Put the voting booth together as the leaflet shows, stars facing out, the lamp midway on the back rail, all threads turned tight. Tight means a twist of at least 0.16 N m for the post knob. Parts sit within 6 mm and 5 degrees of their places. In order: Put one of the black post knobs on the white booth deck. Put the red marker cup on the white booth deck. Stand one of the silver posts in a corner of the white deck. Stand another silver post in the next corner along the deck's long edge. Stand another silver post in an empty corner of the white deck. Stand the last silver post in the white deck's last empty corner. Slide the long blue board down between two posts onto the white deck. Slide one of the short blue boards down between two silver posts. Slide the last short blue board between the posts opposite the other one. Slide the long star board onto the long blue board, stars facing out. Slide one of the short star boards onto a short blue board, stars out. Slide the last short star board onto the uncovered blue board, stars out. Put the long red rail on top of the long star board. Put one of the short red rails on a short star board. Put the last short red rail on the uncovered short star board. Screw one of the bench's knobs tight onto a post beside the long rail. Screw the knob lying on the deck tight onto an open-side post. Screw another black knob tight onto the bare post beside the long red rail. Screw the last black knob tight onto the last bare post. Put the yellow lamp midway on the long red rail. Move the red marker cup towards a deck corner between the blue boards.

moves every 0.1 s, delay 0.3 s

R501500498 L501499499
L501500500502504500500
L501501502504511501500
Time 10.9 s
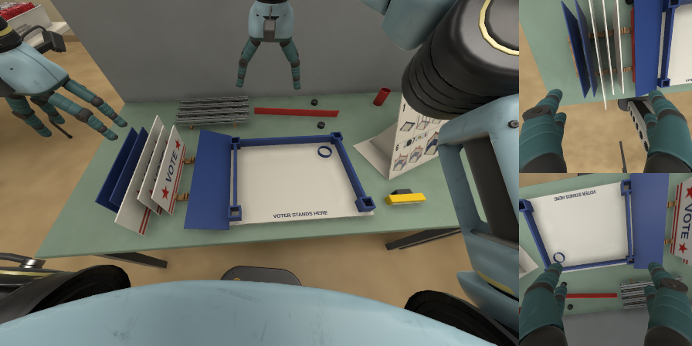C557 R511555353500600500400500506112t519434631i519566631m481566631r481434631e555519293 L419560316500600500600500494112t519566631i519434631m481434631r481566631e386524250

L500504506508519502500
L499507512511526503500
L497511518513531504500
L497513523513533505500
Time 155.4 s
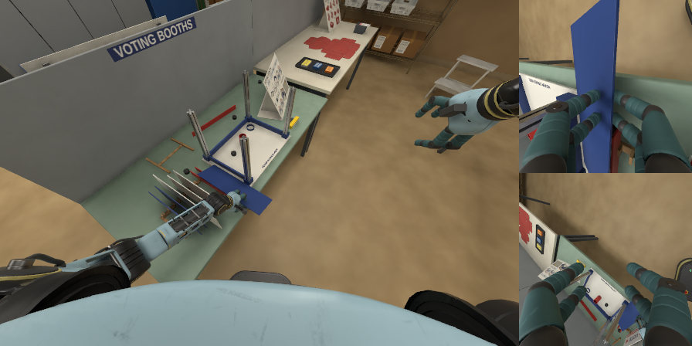C556 R612577335510585552495552415056t519463631i519536631m481536631r481464631e634549238 L482697341530584545454554429011t519514631i519486631m481487631r481513631e426614261

Lt500485492i500524486m500526485r500476486
Lt500476485i500536473m500538472r500464473
Lt500475484i500538471m500539470r500463471
Lt500476485i500536472
L499499499i500536473m500537472
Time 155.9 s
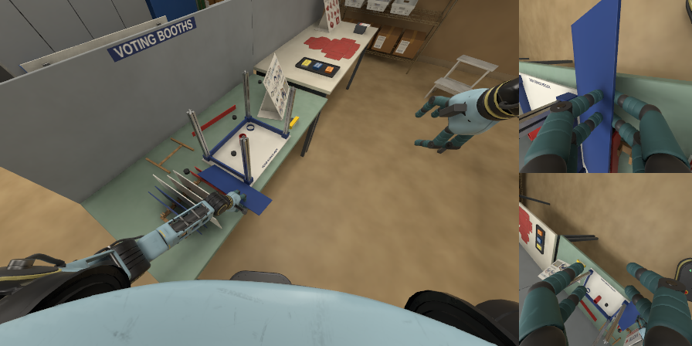C556 R612577336510585552495552415056t519463631i519536631m481536631r481464631e634549238 L482697341530584546454555430003t519510630i519490631m481490631r481509631e426614261

L501490502499501501500
L504479506500501500500t500477486
L508470511
L510466515
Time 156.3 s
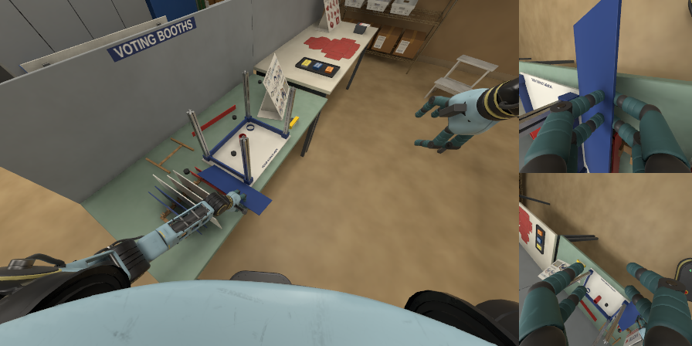C556 R612577336510585552495552415056t519463631i519536631m481536631r481464631e634549238 L482696341531583547455556430000t519509629i519492630m481492630r481508630e426614260

L512465517
L511465517
L507463510t500481490i500536472m500537471r500468476e494494511
L501460503t500484492i500538469m500539469r500470478
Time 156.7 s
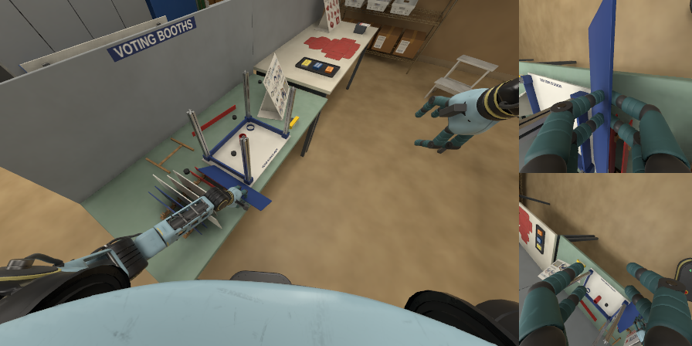C556 R612577336510585552495552415056t519463631i519536631m481536631r481464631e634549238 L484690343531583547454556431000t519507628i519492630m481492630r481506629e425614261

L497458496
L496457494
L496456493501501501500
L495454494501503502500t500485492i500539467m500540467r500471479
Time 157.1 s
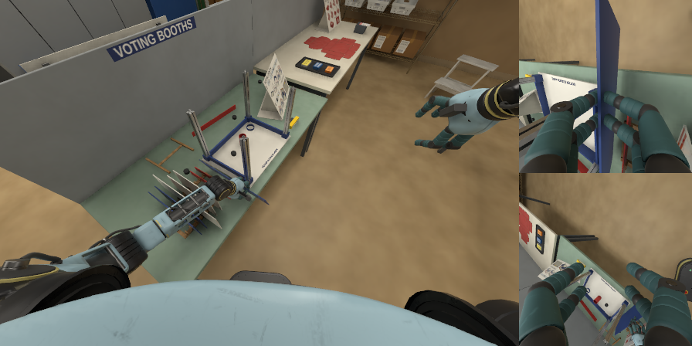C557 R612577335510585552495552415056t519463631i519536631m481536631r481464631e633549238 L487677348531583546454555430000t519503626i519491631m481491631r481503627e423612264

L492444494502507504500
L489433494503511506500
L485424495505515509500
L481419495507519511500
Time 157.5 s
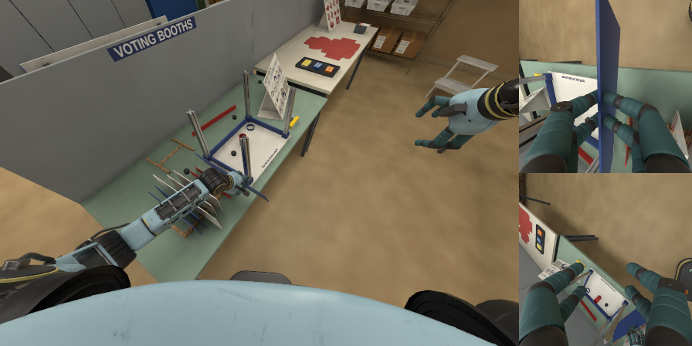C556 R612577335510585552495552415056t519463631i519536631m481536631r481464631e634549238 L486663346531583546453555431000t519503626i519491631m481491631r481504627e418609264

L478416497508523513500t500486493r500471480
L476416499509526515500
L476417501509529517500
L476419502510531519500
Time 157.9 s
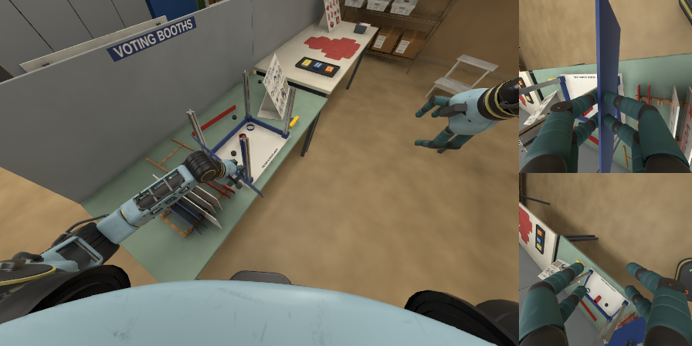C556 R612577335510585552495552415056t519463631i519536631m481536631r481464631e634549238 L482641345530584546440554441000t519503626i519491631m481491631r481504627e409603267

L478423503510532520500
L481429503509533520500i500540466m500540466r500472481
L485436503508534520500
L489443504507534520500
